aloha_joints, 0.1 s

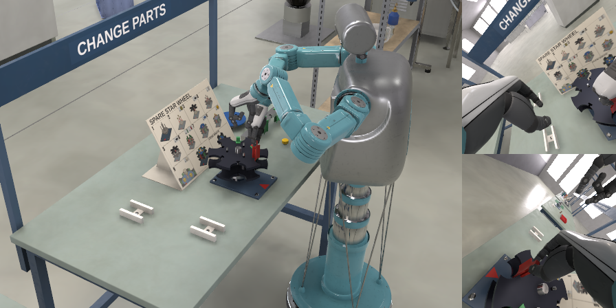R joints 87 5 -87 98 69 -56 21, 380 155 195, 2 4 -100, 25 97 4, 0, tips 16 37 124, 16 59 125, 6 45 62. L joints 118 77 -86 132 82 -86 55, 401 301 346, 0 0 -100, -100 0 0, 14, tips 15 -27 124, 15 -67 125, 7 -44 74. Torso joints 371. Base. Camera -26 2002 1348, 22 -81 -54, -96 -27 1
[2.065, 1.343, -1.493, 2.306, 1.429, -1.493, 0.967, 0.14, 0.015, -0.027, 0.124, 0.015, -0.067, 0.125, 0.007, -0.044, 0.074, 1.513, 0.084, -1.511, 1.708, 1.207, -0.984, 0.365, 0.00, 0.016, 0.037, 0.124, 0.016, 0.059, 0.125, 0.006, 0.045, 0.062, 0.371, 0.000, 0.000, 0.000]

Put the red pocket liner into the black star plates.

[2.065, 1.343, -1.493, 2.306, 1.429, -1.493, 0.967, 0.14, 0.015, -0.026, 0.125, 0.015, -0.067, 0.126, 0.007, -0.044, 0.074, 1.501, 0.084, -1.519, 1.706, 1.194, -0.977, 0.364, 0.00, 0.020, 0.064, 0.112, 0.021, 0.032, 0.112, 0.006, 0.045, 0.063, 0.371, 0.000, 0.000, 0.000]
